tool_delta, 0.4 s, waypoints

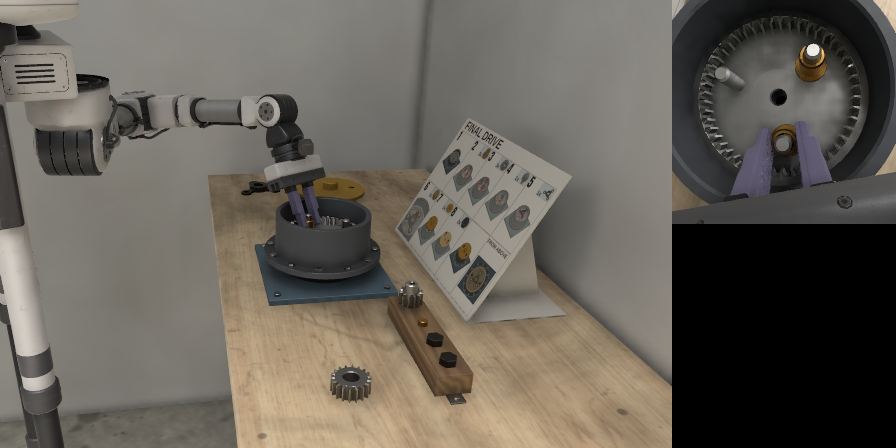R -35 477 1198, 32 89 -34, -74 1 -67, 22. Base. Camera 574, 1 37 93, 100 -4 0

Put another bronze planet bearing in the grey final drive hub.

R500500500500500500515
